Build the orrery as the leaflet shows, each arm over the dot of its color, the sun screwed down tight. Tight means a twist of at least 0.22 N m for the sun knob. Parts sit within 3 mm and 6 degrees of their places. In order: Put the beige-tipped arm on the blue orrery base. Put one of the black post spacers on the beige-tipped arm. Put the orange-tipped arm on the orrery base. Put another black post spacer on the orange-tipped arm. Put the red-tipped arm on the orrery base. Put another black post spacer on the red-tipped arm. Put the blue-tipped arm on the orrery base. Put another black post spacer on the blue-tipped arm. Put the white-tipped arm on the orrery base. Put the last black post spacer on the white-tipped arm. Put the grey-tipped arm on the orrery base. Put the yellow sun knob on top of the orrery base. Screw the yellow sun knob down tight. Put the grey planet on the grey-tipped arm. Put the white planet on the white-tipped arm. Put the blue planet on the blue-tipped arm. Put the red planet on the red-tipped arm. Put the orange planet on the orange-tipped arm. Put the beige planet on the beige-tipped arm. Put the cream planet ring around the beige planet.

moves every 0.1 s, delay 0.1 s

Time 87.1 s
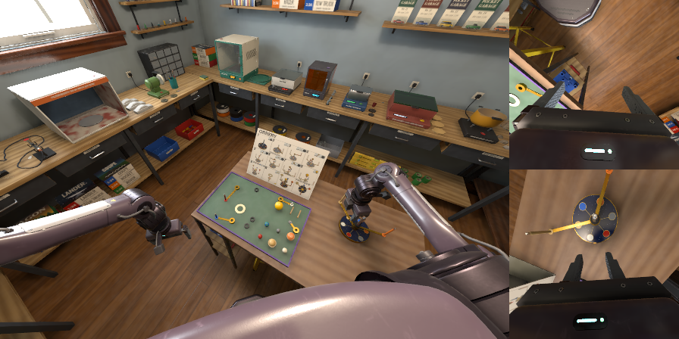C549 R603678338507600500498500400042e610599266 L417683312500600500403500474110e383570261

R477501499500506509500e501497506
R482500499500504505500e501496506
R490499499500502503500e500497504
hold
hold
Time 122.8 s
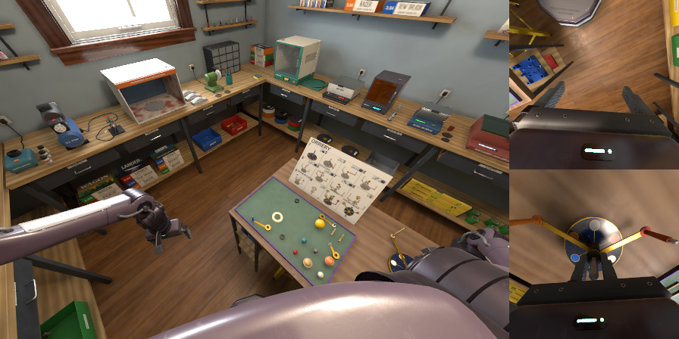C549 R665698290500600500400500495025e619588248 L416683312500600500403500474110e383570261

R499499498500500500515
R499499498500500500512
hold
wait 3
R499497500
R499488499
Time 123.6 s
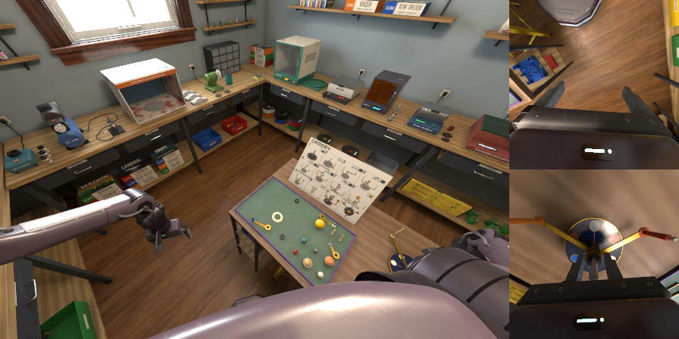C549 R664698289500600500400500495037e619588247 L416683312500600500403500474110e383570261

R500476499
R500462498
R497454499500500500505
R487455502500496500500e503483478
R476461506500492500500
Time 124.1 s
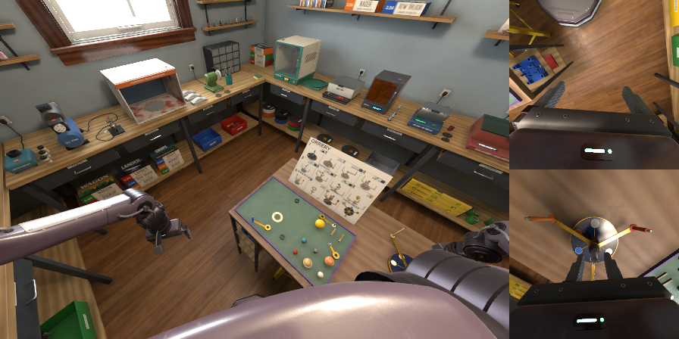C549 R663681290500600500400500494037e622578237 L416683312500600500403500474110e383570262

R463475511500489500500
R453489514500487501500
R449498515500486501500
R449503515500486501500
R449505515500485501500
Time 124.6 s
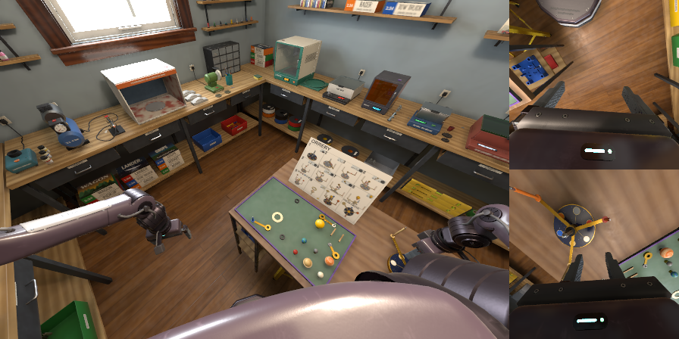C549 R638673298500600499405500469042e621579231 L416683312500600500403500474110e384570262

R450506515500484500500
R450507515501484500500
R449507515501484501500
R450507515500484501500e505499526
R450507515500484500500
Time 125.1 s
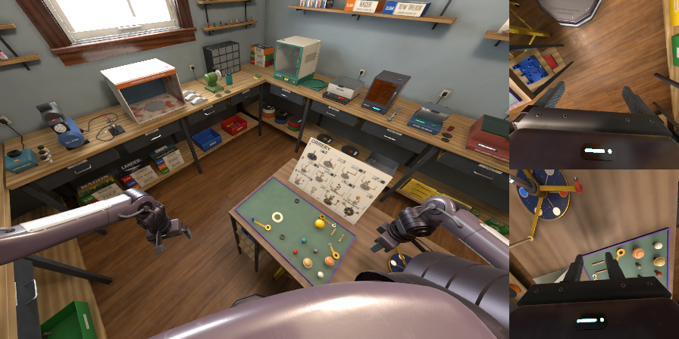C549 R613677306500600500417500444042e622580240 L417683312500600500403500474110e384570262

R450507515500483500500
R449506515500483501500
R450506515500483501500e493513534
R451507514501484501500e486525528
R450507514500484501500e480534524
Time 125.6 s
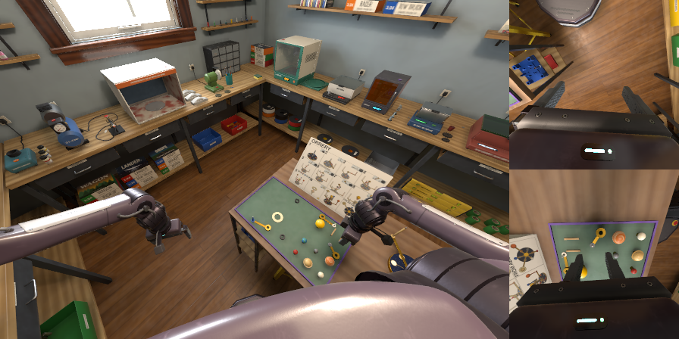C549 R586681315500600499439500421042e620585257 L417683312500600500403500474110e384570261

R449507514500483500500e477533527
R449507515501483500500e476525533
R449507516500484500500e476519536
R449506516500484501500e472518536
R449506515500484501500e469516534
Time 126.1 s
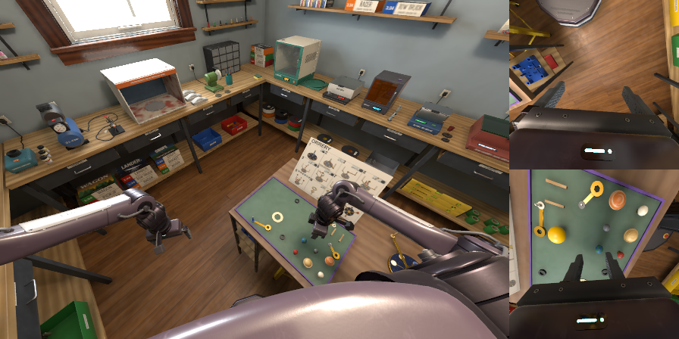C549 R559686324500600499467500406042e607598274 L417683312500600500403500474110e384570261

R451507514500485500500e466517531
R450508515501486500500e463513532
R450509514501487500500e461512529
R452511515500487500500
R456515513500489500500
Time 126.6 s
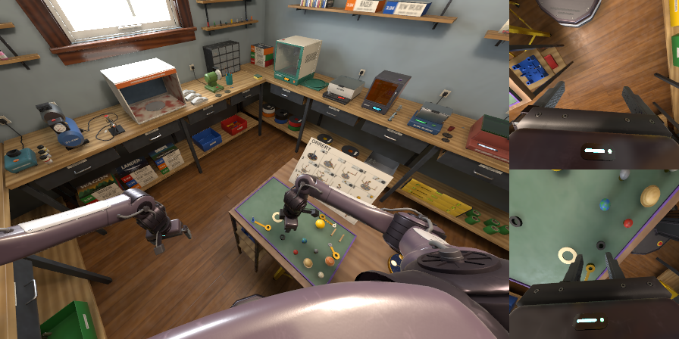C549 R531691332500600499494499400042e586606290 L417683312500600500403500474110e384570261

R462516511501492501500
R475516506
R488514502500499500500
R496508500
R499502500
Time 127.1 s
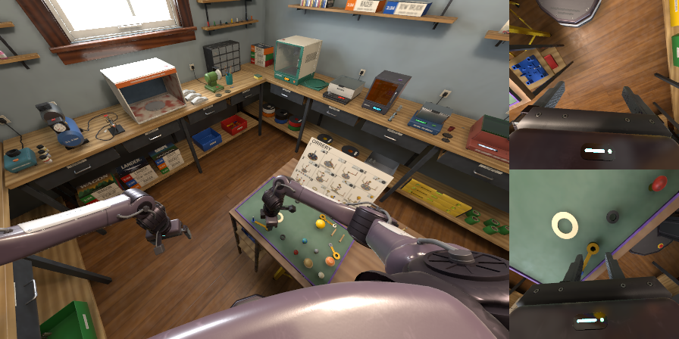C549 R517700337501600499504499400042e574609294 L417683312500600500403500474110e384570261

hold
hold
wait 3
R502500499
R503500499
hold
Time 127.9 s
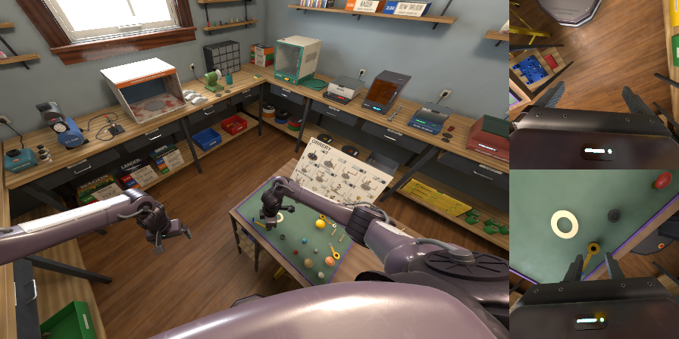C549 R517700337500600499504499400042e575609294 L417683312500600500403500474110e384570261

hold
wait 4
R501509500501501500500
R501520500
R501523499500501500500
R500521500
